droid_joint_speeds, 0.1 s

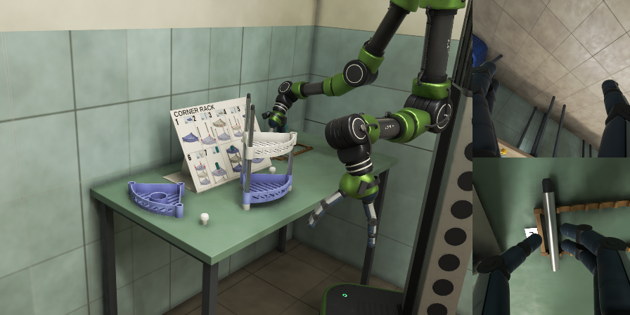R joints 31 17 57 41 -78 79, 515 -396 54, 0 0 -100, -50 -87 0, 23, tips 0 -20 146, 12 20 147, -12 20 147. L joints 50 -15 110 -27 -105 -44, 244 489 148, 22 24 -94, -97 -8 -25, 126, tips 0 75 145, 12 -74 147, -12 -74 147. Torso joints 734. Base. Camera 314 1475 660, 18 -92 -34, -98 -21 5

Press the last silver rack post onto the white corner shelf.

[0.00, 0.11, -0.35, 0.04, 0.18, -0.17, 0.82, 0.000, 0.000, 0.000, 0.000, 0.000, 0.000, 0.000, 0.000, 0.000, 0.00, 0.00, 0.00, 0.00, 0.00, 0.00, 0.00, 0.000, 0.000, 0.000, 0.000, 0.000, 0.000, 0.000, 0.000, 0.000, 0.000, 0.000, 0.000, 0.00]
